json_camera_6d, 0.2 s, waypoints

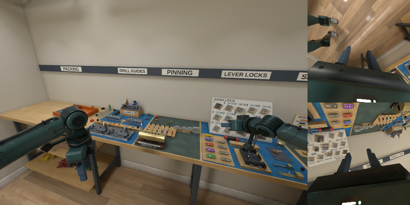R 378 114 641, -9 16 98, -100 -3 -8, 48. L -245 245 460, 0 95 32, -22 -32 92, 47. Base. Head -13 19. Camera 583, 0 -94 -33
{"right": {"position": [0.378, 0.114, 0.641], "rotation": [-0.020, 0.987, -0.158, -0.996, -0.033, -0.083], "gripper": 0.048}, "left": {"position": [-0.245, 0.245, 0.460], "rotation": [-0.975, 0.072, -0.209, -0.221, -0.316, 0.923], "gripper": 0.047}, "base": [0.000, 0.000, 0.000], "head": [-0.226, 0.335]}

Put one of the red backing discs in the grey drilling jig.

{"right": {"position": [0.319, 0.159, 0.647], "rotation": [-0.299, 0.865, -0.402, -0.948, -0.317, 0.024], "gripper": 0.048}, "left": {"position": [-0.245, 0.245, 0.460], "rotation": [-0.976, 0.070, -0.208, -0.219, -0.318, 0.923], "gripper": 0.047}, "base": [0.000, 0.000, 0.000], "head": [-0.226, 0.335]}
